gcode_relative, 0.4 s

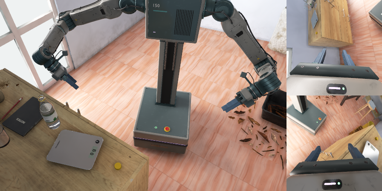R 461 -462 110, 2 63 -78, 76 50 43, 92. L 532 297 155, 32 -71 -62, -53 41 -74, 54. Camera 1256 47 982, -66 -12 -74, -18 98 0

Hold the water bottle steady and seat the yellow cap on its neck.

T1 G91 G1 X21.8 Y-25.8 Z-20.3 A8.0 B4.8 C-13.2 S92.0
T2 G91 G1 X67.3 Y-68.4 Z-22.0 A-10.0 B9.7 C7.7 S53.8
